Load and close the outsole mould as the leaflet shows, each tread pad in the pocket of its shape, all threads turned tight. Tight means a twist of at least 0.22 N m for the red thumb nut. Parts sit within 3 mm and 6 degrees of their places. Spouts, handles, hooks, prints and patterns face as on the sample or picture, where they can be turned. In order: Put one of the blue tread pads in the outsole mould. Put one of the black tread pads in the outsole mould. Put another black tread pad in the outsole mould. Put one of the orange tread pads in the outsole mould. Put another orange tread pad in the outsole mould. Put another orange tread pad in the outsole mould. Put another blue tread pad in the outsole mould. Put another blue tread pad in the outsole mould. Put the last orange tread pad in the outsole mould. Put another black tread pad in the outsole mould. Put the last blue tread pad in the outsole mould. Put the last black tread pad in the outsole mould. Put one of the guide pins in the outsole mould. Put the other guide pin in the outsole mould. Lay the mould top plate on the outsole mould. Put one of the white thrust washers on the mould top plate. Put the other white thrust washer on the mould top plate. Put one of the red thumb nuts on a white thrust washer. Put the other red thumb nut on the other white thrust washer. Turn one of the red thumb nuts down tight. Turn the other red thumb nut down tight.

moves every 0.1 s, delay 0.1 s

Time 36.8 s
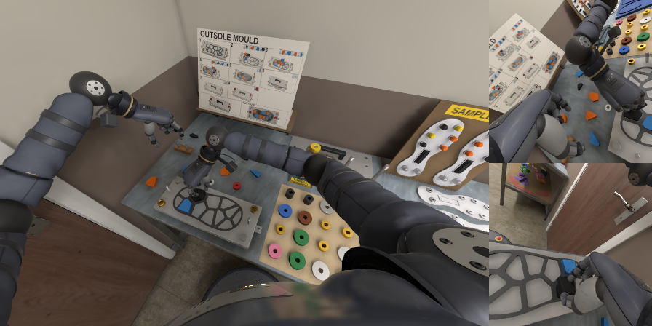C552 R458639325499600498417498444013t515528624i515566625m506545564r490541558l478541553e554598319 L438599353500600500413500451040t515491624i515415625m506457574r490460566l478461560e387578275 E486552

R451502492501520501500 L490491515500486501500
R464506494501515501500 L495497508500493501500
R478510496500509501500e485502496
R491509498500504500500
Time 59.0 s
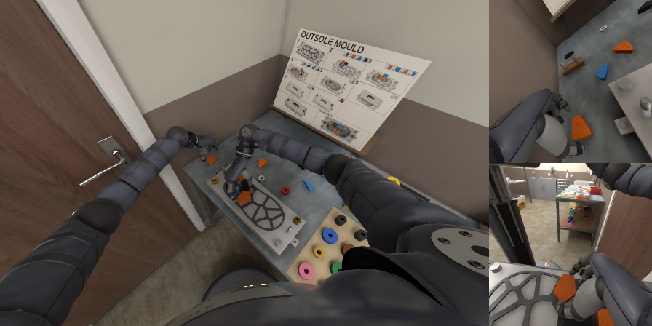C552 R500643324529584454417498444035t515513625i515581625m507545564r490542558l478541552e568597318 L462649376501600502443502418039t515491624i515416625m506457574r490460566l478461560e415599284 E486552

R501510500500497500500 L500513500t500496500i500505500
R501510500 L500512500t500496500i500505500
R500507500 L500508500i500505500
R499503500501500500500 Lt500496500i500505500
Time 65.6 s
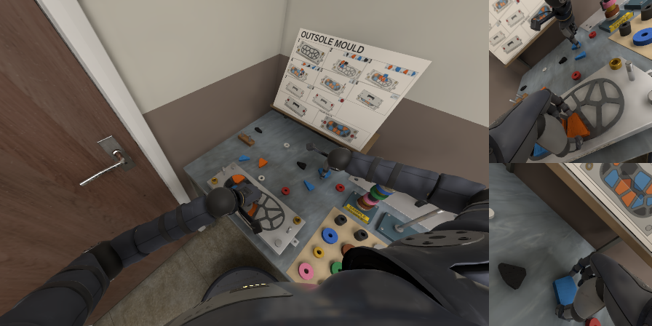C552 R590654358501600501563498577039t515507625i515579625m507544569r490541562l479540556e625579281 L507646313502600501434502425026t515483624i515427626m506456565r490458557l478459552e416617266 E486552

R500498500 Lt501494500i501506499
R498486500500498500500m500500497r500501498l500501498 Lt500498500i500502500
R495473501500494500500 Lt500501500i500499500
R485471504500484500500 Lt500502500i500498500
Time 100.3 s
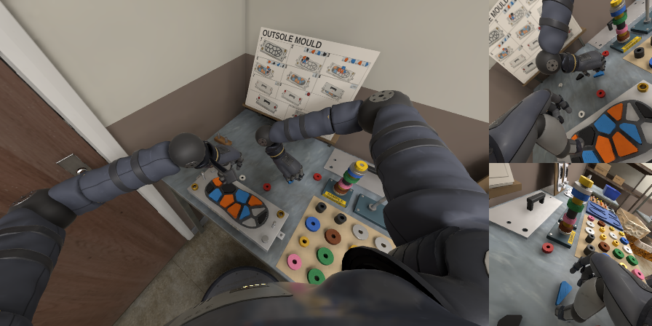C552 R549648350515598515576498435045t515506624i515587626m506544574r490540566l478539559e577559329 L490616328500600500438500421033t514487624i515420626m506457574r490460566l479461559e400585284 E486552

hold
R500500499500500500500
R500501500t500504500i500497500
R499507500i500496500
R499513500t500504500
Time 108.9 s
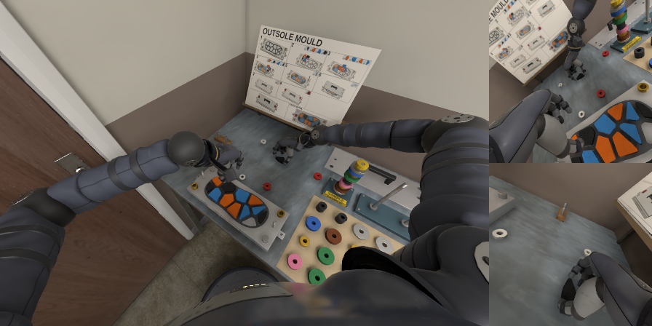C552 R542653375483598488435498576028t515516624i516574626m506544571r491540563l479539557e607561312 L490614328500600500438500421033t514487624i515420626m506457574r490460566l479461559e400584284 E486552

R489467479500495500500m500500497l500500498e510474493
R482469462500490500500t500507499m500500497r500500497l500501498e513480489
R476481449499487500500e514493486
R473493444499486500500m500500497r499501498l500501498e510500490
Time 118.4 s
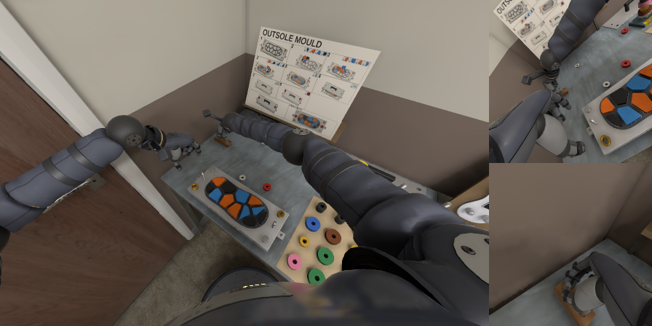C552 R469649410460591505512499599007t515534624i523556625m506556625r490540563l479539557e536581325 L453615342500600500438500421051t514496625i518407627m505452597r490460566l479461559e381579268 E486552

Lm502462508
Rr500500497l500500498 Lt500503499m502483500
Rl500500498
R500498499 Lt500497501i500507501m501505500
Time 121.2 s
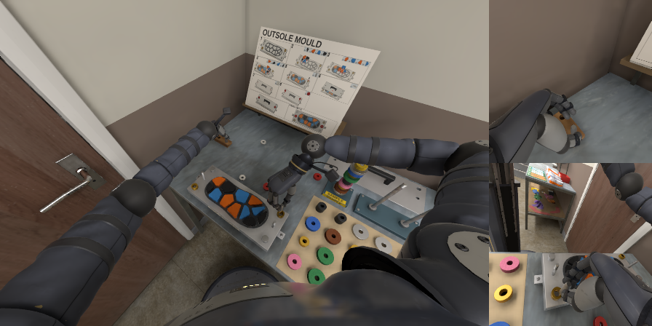C552 R532636309507596474407496464007t515534624i524556625m507555625r489542556l478542551e617568300 L478641403546584530555500416031t515477625i524430625m506430625r490460566l478461560e436592294 E486552

L500500500
R500500500499500500500t500508498i499496500m499495498r500501500
hold
Ri499496499 Lt500499500m500501500
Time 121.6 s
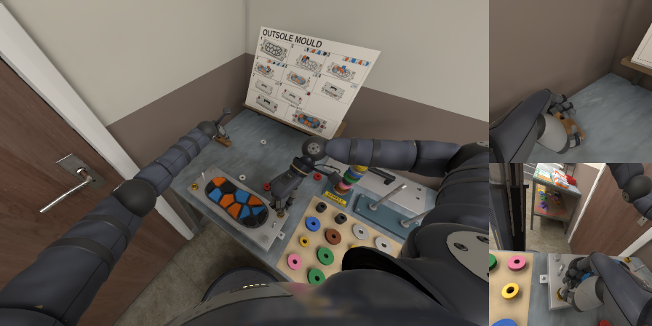C552 R533637307508596474408497461007t515534624i524557625m507555625r489542556l478542551e617568300 L478641403546584530555500417031t515477625i524430625m506430625r490460566l478461560e436592294 E486552

R499501501i499495498 L500507499t500495500i500504500m500505500
R499502501500500501500 L500517499e504499501
R499504501500500502500 L500520499t500495500i500504500m500505500e505497502
R500505501 L499513501t500495500i500504500m500505500e504497502
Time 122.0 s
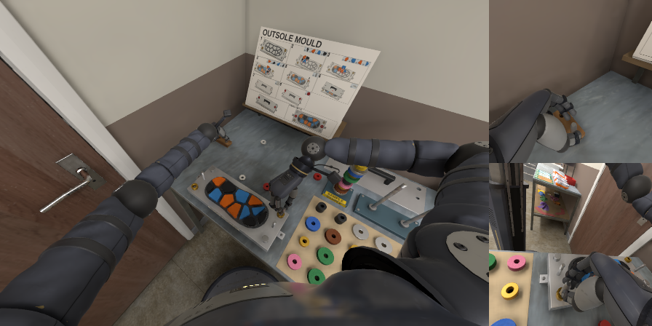C552 R533637308507596473408496461007t515534624i524556626m506554626r490543556l478542551e617568300 L478645402546584530555500417025t515473625i524432625m506433625r490460566l478461560e437592294 E486552

R500505500 L499508500t500496500i500504500m500505500e503499501
R500504500 Lt500496500i500504500m500505500
R500503500 Lt500495500i500505500m500505500
R500503500t501510497i499495498m500495497 Li500504500m500505500
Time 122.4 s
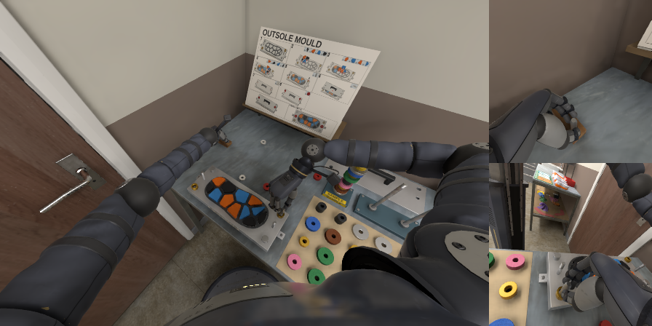C552 R533639308506596473408495461007t515534624i524556626m506554625r490543556l478542551e617569300 L477649403545584530555500417016t515469625i524436625m506439625r490460566l478461560e438591295 E486552

Rt501511497i499494498 Lt499495500i500505500m500505500
Rt501512496m500495497 Lt499500500i500505500m500501500
Lt500498499i500501500m500502499
Lt500493498i499502499m500504498r500500499l500500499
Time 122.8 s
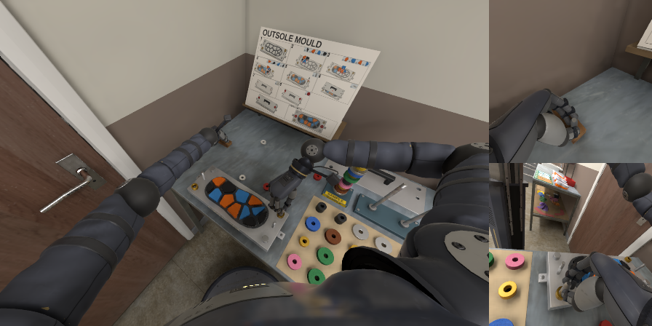C552 R532640308506596473408495461006t515534624i524557626m506554625r490543556l478542551e617569300 L477649403546584530555500417009t515466625i524441626m506443626r490460566l478461560e438591295 E486552

Rt500510497 Lt501487496i499503498m500505497r500500497l501500497
Rt500505499i499497499m500497499 Lt501488497m500505498
R501503500t500499500i500500499m500501500 Lr500500497l501499497
R501502500t500498500i500502500m500502500 Lt501490497i499505499r500500497l501499497
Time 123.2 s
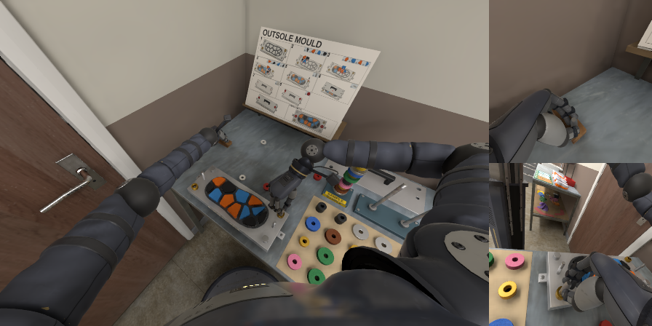C552 R532640308506596473408495461006t515535624i524557626m507554625r490543556l478542551e617569300 L477649403546584530555500417007t515464625i524441625m507443625r490460564l479461558e438591295 E486552

R501499499t500497500i500503500m500503500 Lm499506497r500500497
R501492499t500496500i500504500m500504500 Lr500500497l500500498
R500484500t500494500i500507500m500510500r500498502l500499502 Li499505498r500500497l500500498
R498482499t500497500m500510500r500497504l500499503
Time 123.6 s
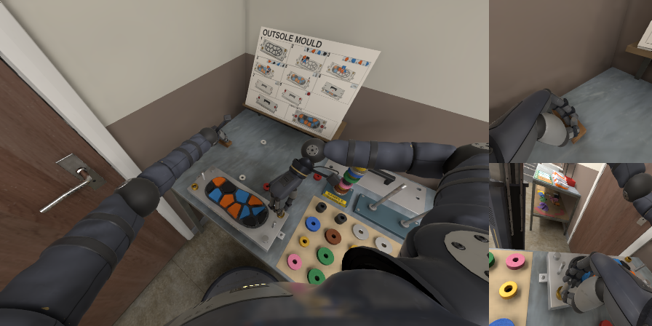C552 R533639308506596473408495461011t515532624i524560626m507557625r490543556l478542551e617569300 L477649403546584530555500417007t516464625i524441626m506443626r490460561l479460555e438591295 E486552

R495486497i499503500m500506500r500498507l501498506 Lm500506498r500499497l500499498
R492493495l501499504
R490498494r500500504
R492502495l500500502 Lr499499499l500499499
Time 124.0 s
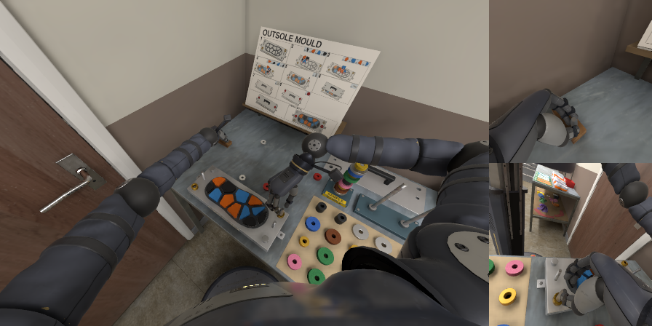C552 R531633307506596473408495461023t515528624i524566626m507566625r490540562l478540556e617567300 L477649403545584530555500417007t516464625i524441625m506443626r490459557l479459552e438591295 E486552

R496506498r500500502
R500509500r500500502
R502512502r500500502l501500502 Lr500498499
R502515502t498497501 L501500500
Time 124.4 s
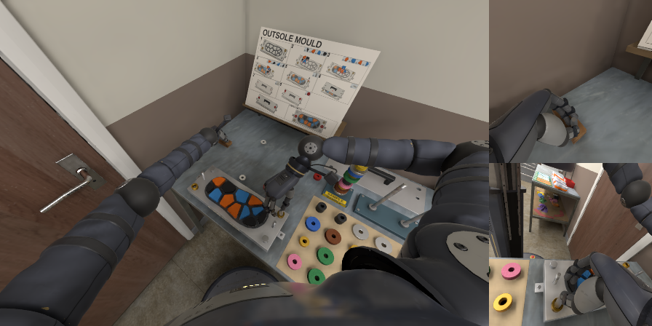C552 R529634306506596473408495461020t516531623i523565626m507566625r490540565l478540558e616569301 L477649403545584530555500417007t515464625i524441625m506443626r490458557l478458551e439591295 E486552

R502516502t498496502
R501511501l500499501
R500505500
Lt501491497
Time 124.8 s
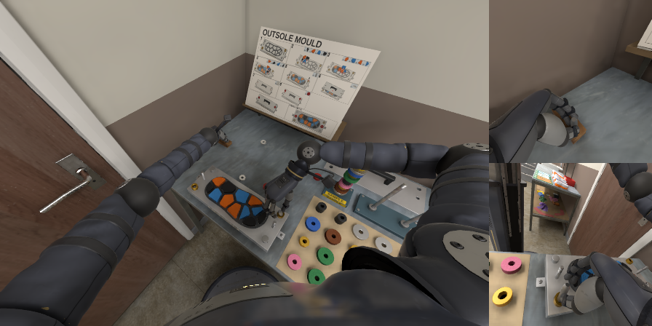C552 R529640306506596473408495461025t515526625i523565626m507566625r490540566l479540559e615571301 L477649402545584530555500417007t515464625i524441625m506443626r490457556l478458551e438591295 E486552

R500500500t500502499
hold
R502500501t500503499
R505499502t500503499
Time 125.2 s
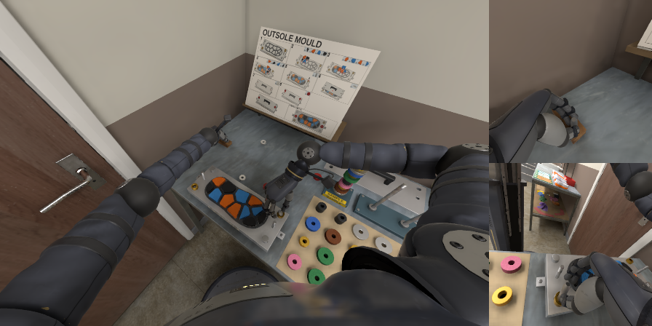C552 R529640306506596473408495461025t515526625i523565626m507566625r490540566l478539560e615571301 L477649403545584530555500417007t515464624i524441625m506443626r490457556l478458551e438591295 E486552

R507499503
R508499503
R506499503
Rt500499500
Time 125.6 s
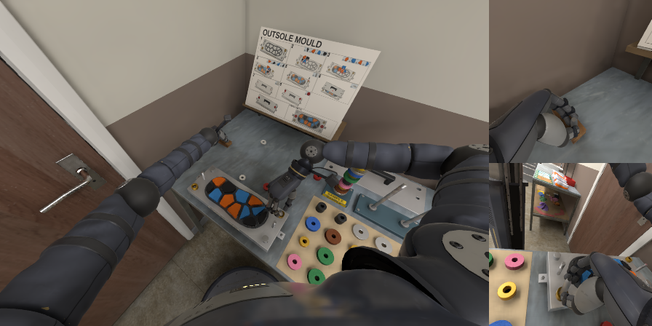C552 R532640308506596473408495461022t515529624i524566626m507566625r490540566l478539560e617570300 L477649403545584530555500417007t515464624i524441625m506443626r490457556l478458551e438591295 E486552

hold
hold
Rt500504500m500495500
hold
Rm500495500
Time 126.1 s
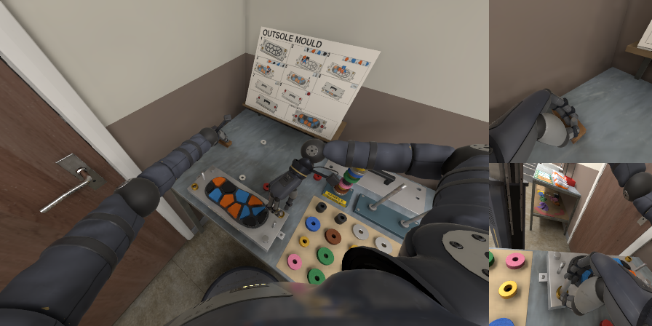C552 R533640308506596473408495461023t515528624i524567626m507566625r490540566l478539560e617570300 L478649403545584530555500417007t515464624i524441625m506443626r490457556l478458551e439591295 E486552

Rt500503500m500495500
Rt500503500m500495500
Rm500495500
Rt500503501m500494500
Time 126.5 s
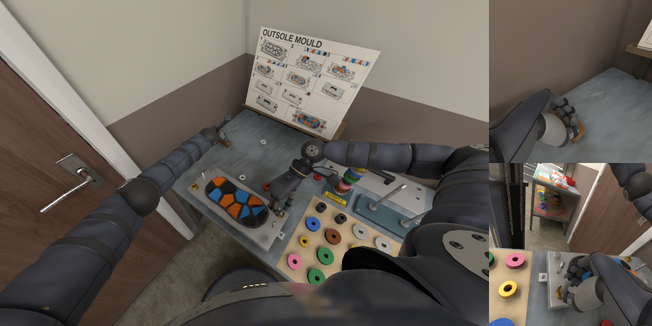C552 R533640308506596473408495461015t515533624i524566626m507559626r490540566l478539560e617570300 L478649403545584530555500417007t515464624i524441625m506443626r490457556l478458551e439591295 E486552

Rt500503500m500494499
Rt500504500m500496499
Rt500505500m500500499
hold
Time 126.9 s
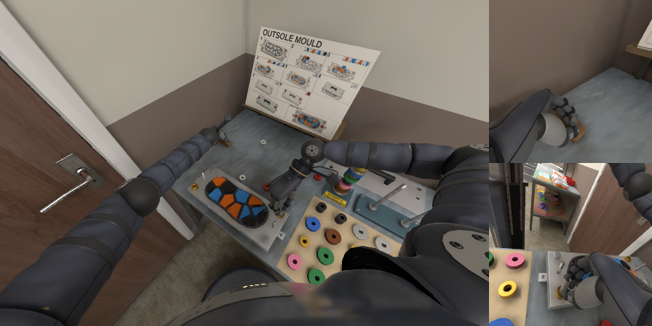C552 R533640308506596473408495461008t515537624i523565626m507554626r490540566l478539560e617570300 L478649403545584530555500417007t515464624i524441625m506443626r490457556l478458551e439591295 E486552

Rt500501499i500498499m500498499
R500500499t501505498i500496499m499495499r500500498l501501498
Rt501504498r500500497
Rt501506498l501500497
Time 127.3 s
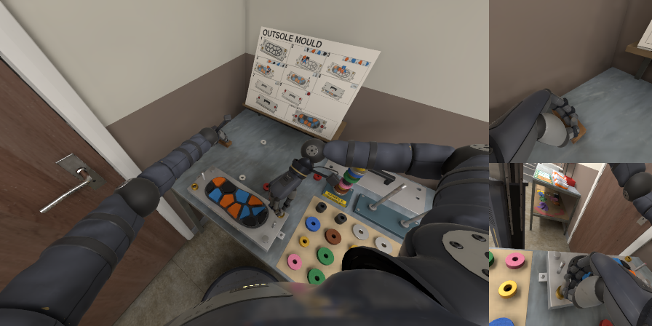C552 R533640308506596473408495461005t515539624i524564625m506553625r490540565l479539559e617570300 L478649403545584530555500417007t515464624i524441625m506443626r490457556l478458551e439591295 E486552

Rt501507497i499496499r500500497l501500497
Rt501504499i500498500r500500497
Ri500497500l500500498
Ri500497499r500501497l500500498
Rl500501498
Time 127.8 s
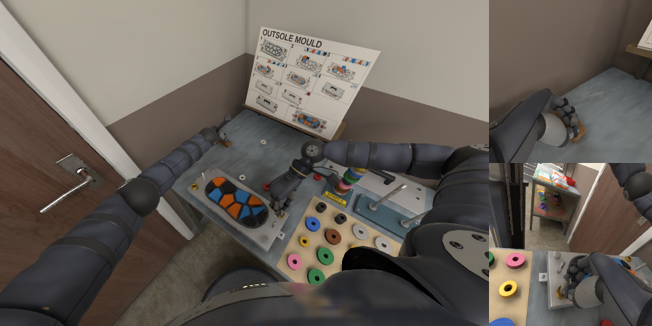C552 R533640308506596473408495461003t515539624i524564626m506550624r490540561l479539555e617570300 L477649402545584530555500417007t515464624i524441625m506443626r490457556l478458551e438591295 E486552

Rt501505499i499497499m500499500
Rr500501499
R501500501
R501500502i500496499
R502501503
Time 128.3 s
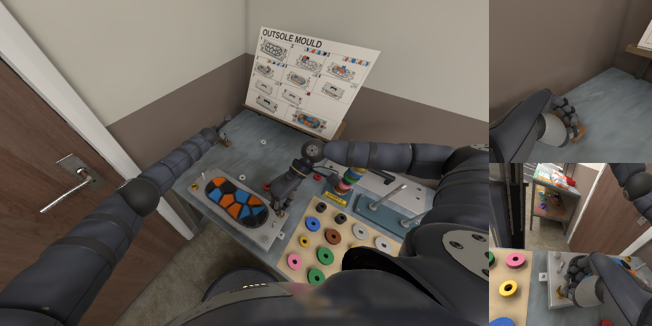C552 R533640308506596473408495461003t515540624i524565626m506550625r490542559l479541553e617570300 L477649403545584530555500417007t515464624i524441625m506443626r490457556l478458551e438591295 E486552

R502501503
hold
hold
hold
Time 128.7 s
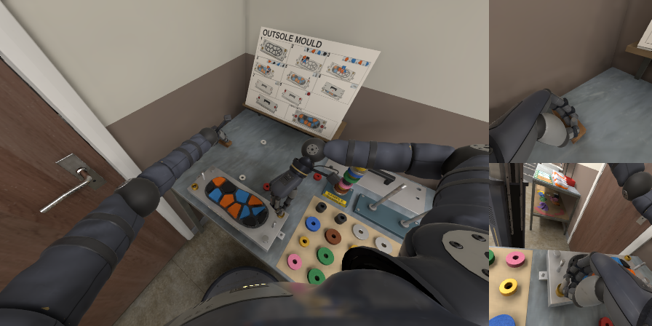C552 R533640309506596473408495461002t515540624i524564625m506550625r490542559l479541553e617570300 L478649403545584530555500417007t515464624i524441625m506443626r490457556l478458551e439591295 E486552

R501500502
R502500503
R501501502i499495499m500498499
R500502501t501503499 Lm499507497
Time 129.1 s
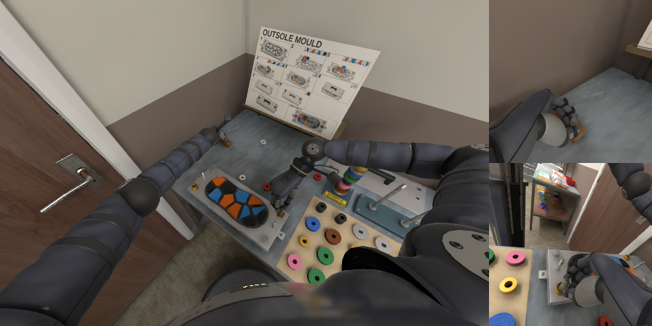C552 R534640310506596473408495461002t515540624i524564625m506550625r490542559l479541553e617570300 L478649403545584530555500417007t515464624i524441625m506443626r490457556l478458551e439591295 E486552

R500502500
R501503500t501504499i499495499
Rt501506498i499494499m500498499r500501499l500500499
Rt501507498m500497499r500501498l500501499
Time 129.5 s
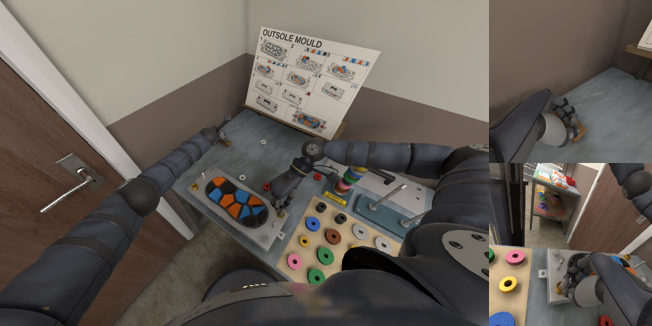C552 R534641310506596473408495461002t515540624i524564626m506550624r490542559l479541553e617570300 L478649403546584530555500417007t515464624i524441625m506443626r490457556l478458551e439591295 E486552

Rt501508497i499493498m500497498l500501498
Rt501509497i499492498m500496498
Rt501507497i499494498m500497498
R499500499t500502500i499498500m500499500l500500501
Rt500499500i500501500m500501500r500500501
Rt500498500i500503500m500503500
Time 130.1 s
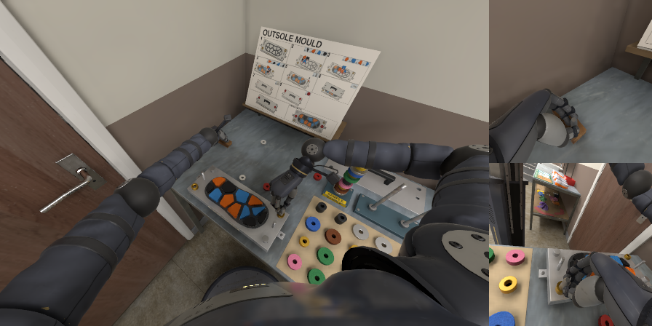C552 R534641310506596473408495461001t515540624i524563626m506549624r490542557l478542552e617570300 L478649403545584530555500417007t515465624i524441625m505443626r490457556l478458551e439591295 E486552

R500499499t500497500i500504500m500504500
R499496499t500496500i500505500m500505500
R500492500t500489500i500506500m500513501r500498503l501498503
R500486500t500491500i500502500m500512501r500498504l500499503e501492501
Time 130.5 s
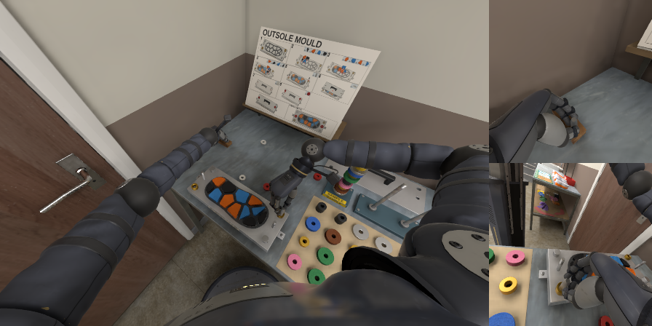C552 R533640309506596473408495461009t515537624i524567626m506553624r490542558l478542553e617570300 L478649403545584530555500417007t515465624i524441625m505443626r490457556l478458551e438591295 E486552

R499482499i500497500r500499503l501498505
R496483496t500498500r500500502l500499504
R492488493i500496499r500500502l501499503
R489494491m500501500
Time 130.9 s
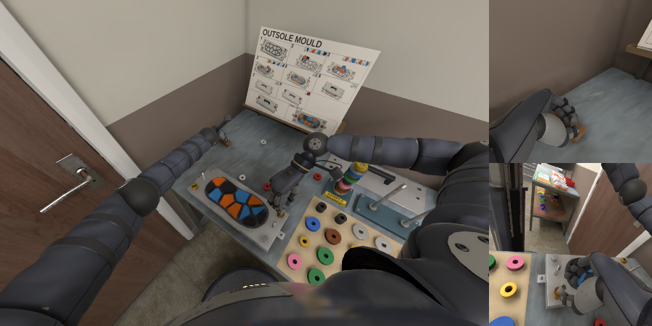C552 R533634309506596473408495461023t515528624i524568626m506564625r490541562l478540557e618567300 L478649403545584530555500417007t515465624i524441625m505443626r490457556l478458551e438591295 E486552

R487498490r500500502l500500501
R492500492r500500502l500500501
R497500497
Rr500500502
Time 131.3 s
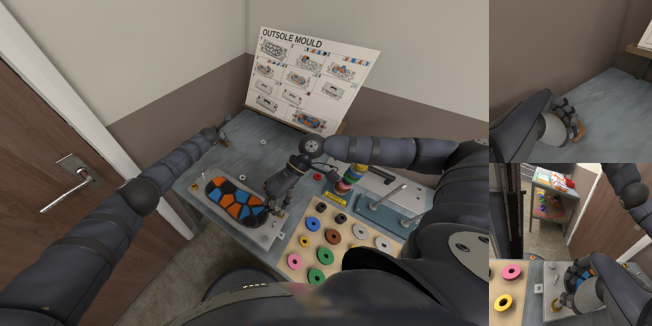C552 R528632305506596473408495461022t515528624i524565625m506565625r490541564l478539559e616568301 L478649403545584530555500417007t515465624i524441625m505443626r490457556l478458551e438591295 E486552

R500500500
R500501500
R501502501
R502504502
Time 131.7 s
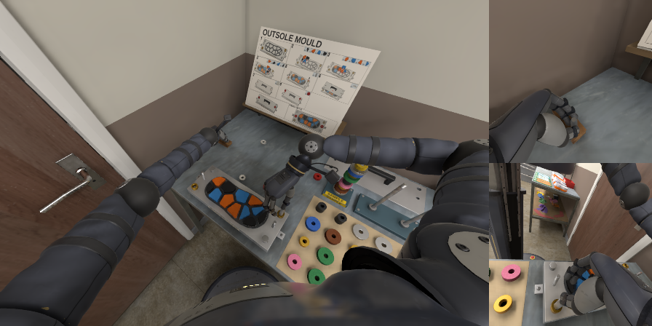C552 R528632305506596473408495461022t515528624i524565625m506565625r490541566l479539560e616568301 L478649403545584530555500417007t515465624i524441625m505443626r490457556l478458551e438591295 E486552

R502505501
R501505500
R500506500
R501508500
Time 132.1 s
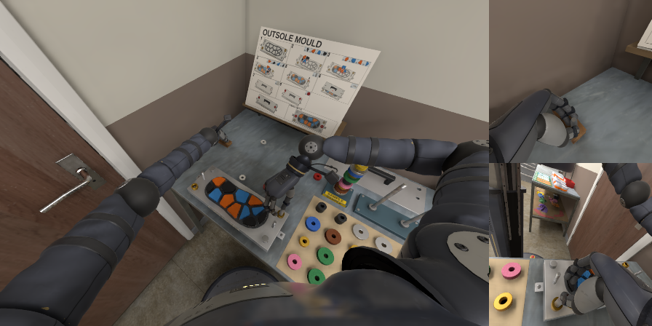C552 R529634306506596473408495461021t515530624i524565625m506565625r490541566l479539560e616568301 L477649403545584530555500417007t515465624i524441625m505443626r490457556l478458551e438591295 E486552

R501509500t499496501
R502509500t499494502
R502508500t499492502
Rt499491503
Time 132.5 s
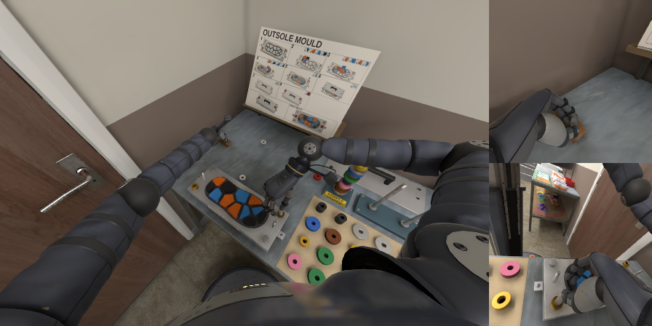C552 R529636306506596474408495461017t516534623i524565625m506565625r490541566l479539560e616569302 L478649403546584530555500417007t515465624i524441625m505443626r490457556l478458551e439592295 E486552

Rt498490502
Rt498490502
Rt498489502
hold
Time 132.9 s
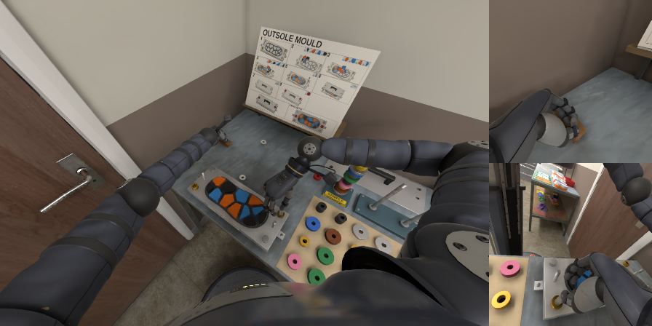C552 R529636307506596474408495461019t515532624i524565625m506565625r490541566l479539560e616569302 L478649403546584530555500417007t515465624i524441625m505443626r490457556l478458551e439592295 E486552

Rt498489502
R503506500
R505508500t498489502
R505510500
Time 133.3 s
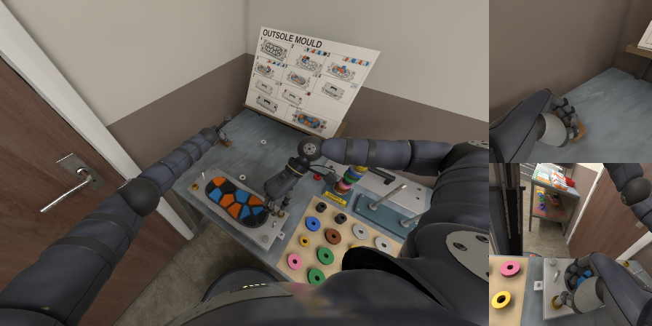C552 R529636307506596474408495461020t516530624i524565625m506565625r490541566l479539560e616569302 L478649403546584530555500417007t515465624i524441625m505443626r490457556l478458551e439592295 E486552

R505512500t498488502
Rt497487502
R505512499t497486502
Rt496485503
Rt496483503
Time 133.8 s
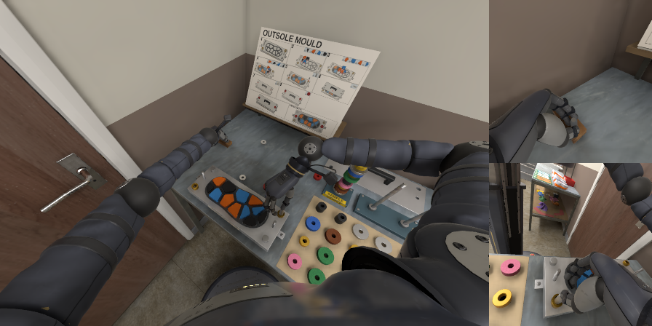C552 R529636307506596474408495461018t517532623i524565625m506565625r490541566l479539560e616569302 L478649403546584530555500417007t515465624i524441625m505443626r490457556l478458551e439592295 E486552

R504510499t496477502i500505500m500505500 L501498501
R504498499t496469501i500510500m500510500 L501488501e490493503
R505484499t495467500 L500476499500501500500e481492502
R508464502499504501500t499489499 L495468487500503501500
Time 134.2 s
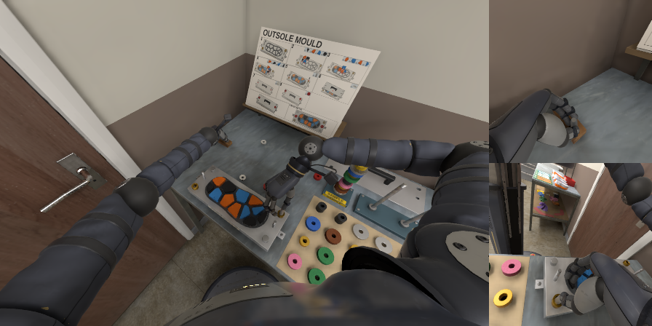C552 R530635307507596474408496460036t514519625i524570625m506570625r490541566l479539560e617569301 L478647403546584530555500417007t515465624i524441625m505443626r490457556l478458551e437590295 E486552

R512451504500509501500t502509500 L488467472499504502500
R522448507502516500500t503515500 L482477458499506503500i499506498m500507496
R533452511502522500500 L480489450499507504500t501489497i499507498m500508496
R542463515502527501500 L479497447498508504500t501488496m500508495e448504471
